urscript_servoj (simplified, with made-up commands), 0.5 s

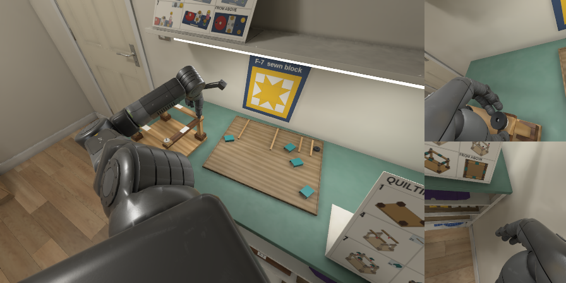R joints 119 101 -112 137 -105 83 -133, 277 -376 204, -25 4 -97, 95 -16 -26, 96, tips 15 -12 123, 21 106 124, 4 106 125, -13 107 122, -28 104 102. L joints -40 59 55 113 39 -89 59, 261 636 170, 1 -1 -100, -39 -92 0, 32, tips 15 -23 124, 24 -70 125, 6 -70 125, -10 -41 64, -22 -39 56. Torso joints 364. Base. Head 62 46. Camera 27 72 618, 33 62 -72, 88 -47 0
right: servoj([2.0707, 1.7639, -1.9561, 2.3939, -1.8373, 1.4416, -2.3246])
right: rq_move(0)
right: set_thumb([0.015, -0.012, 0.123])
right: set_index([0.021, 0.106, 0.124])
right: set_middle([0.004, 0.106, 0.125])
right: set_ring([-0.013, 0.107, 0.122])
right: set_little([-0.028, 0.104, 0.102])
left: servoj([-0.7053, 1.0237, 0.9633, 1.9790, 0.6866, -1.5547, 1.0338])
left: rq_move(171)
left: set_thumb([0.015, -0.023, 0.124])
left: set_index([0.024, -0.070, 0.125])
left: set_middle([0.006, -0.070, 0.125])
left: set_ring([-0.010, -0.041, 0.064])
left: set_little([-0.022, -0.039, 0.056])
set_torso([0.364])
set_base([0.000, 0.000, 0.0000])
set_head([1.0822, 0.7999])

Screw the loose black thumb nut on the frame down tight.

right: servoj([2.0701, 1.7681, -1.9563, 2.3968, -1.8388, 1.4412, -2.3256])
left: servoj([-0.5866, 1.1848, 0.7530, 1.9085, 0.6401, -1.8556, 1.5906])
left: rq_move(172)
left: set_ring([-0.010, -0.040, 0.066])
left: set_little([-0.021, -0.039, 0.059])
set_base([0.000, 0.000, 0.0002])
